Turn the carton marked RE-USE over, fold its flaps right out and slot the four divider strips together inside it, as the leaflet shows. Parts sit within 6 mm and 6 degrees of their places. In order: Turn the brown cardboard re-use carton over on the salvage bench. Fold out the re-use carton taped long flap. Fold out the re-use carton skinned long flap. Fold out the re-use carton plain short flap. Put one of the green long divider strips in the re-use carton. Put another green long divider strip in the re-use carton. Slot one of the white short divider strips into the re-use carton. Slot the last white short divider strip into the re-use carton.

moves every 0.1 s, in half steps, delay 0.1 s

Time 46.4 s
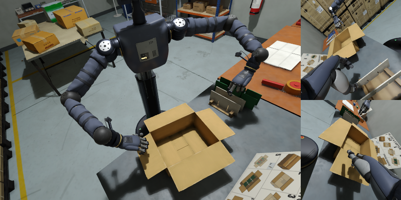C545 R454677338493600496597508522000t564596580i523580605m505584611r487579606l468568591e378624386 L602669416500600500584501555049t515484625i523422626m506419625r490460566l479461560e611605499

R492442477478492547500 L555518586500490500500t500498500i500506500m500505500
R492444477477492549500e538458465 L551520584502492499500t500498500m500504500
R494454481481494540500e534466472 L540532563502494499500t500495499i500505499m500503499r500500499l500500499
R494470485486496528500e528478480 L524548539500496500500t500498500i500501500m500502500l500499500
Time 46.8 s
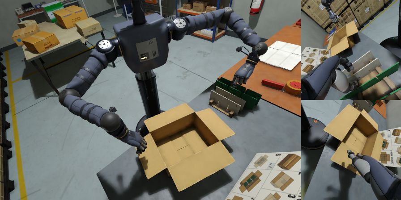C545 R451663333461590479587543523000t564596580i523580605m505584611r487579606l468568591e384616379 L614673434500600500580500560036t515479625i523429626m506427625r490460566l479461560e608597513

R497486490493498516500e515488489 L510550517l500499500
L502540503i500498500l500500501
L497524499t500501500
hold
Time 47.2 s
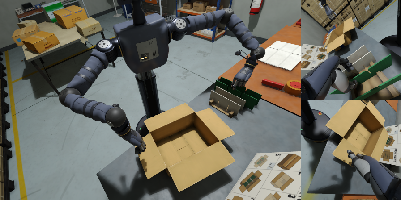C545 R450660331452584475582553522000t564596580i523580605m505584611r487579606l468568591e388612376 L616683438500600500579501561033t515477625i524429625m506429625r490460566l478461560e608598513

Ll501500500
hold
hold
Rt499501499i500505502m500503502
Rt497503497i501526509m500518508r500507504l500503502
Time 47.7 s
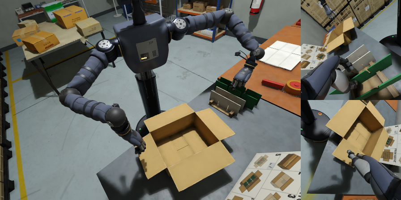C545 R450660331452584475582553522000t564596580i523580605m505584611r487579606l468568591e388612376 L616683438500600500579500561034t515478624i524429625m506429625r490460566l479461560e608598512

Rt495505497i502548503m500543507r499529509l498516507
Rt495506496i503550493m500553498r497548504l495535506
Rt495504498i502533488m500549484r496554489l494542498
Rt495503499i501516489m500527485r497537483l495535490
